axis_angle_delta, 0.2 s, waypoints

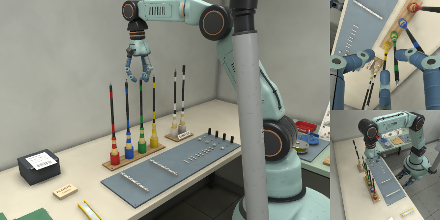R 488 63 361, -6 -4 -100, 100 0 -6, 37, tips 0 -27 147, 23 13 146, -23 13 147. Base. Camera -342 762 603, 67 -67 -33, -71 -71 1

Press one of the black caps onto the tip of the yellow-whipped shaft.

position: -1.3 -5.2 -2.9; rotation: -0.10 0.25 -0.96 3.3; gripper: 3.7; thumb: 0.0 0.0 0.0; index: 0.0 0.0 0.0; middle: 0.0 0.0 0.0
base: 0.0 0.0 0.0
